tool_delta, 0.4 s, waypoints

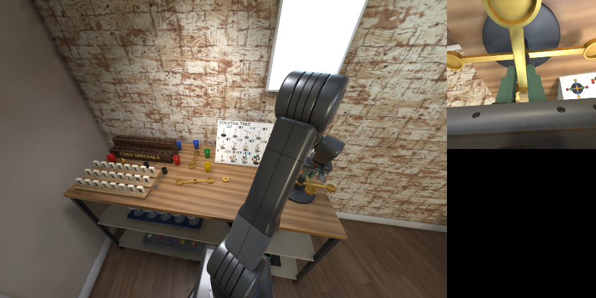R 417 536 525, 8 95 30, -97 0 25, 13. Base. Head 9 36. Camera 1487, 0 58 81, 100 0 0

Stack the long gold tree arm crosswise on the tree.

R512501537500499500516 B500500500
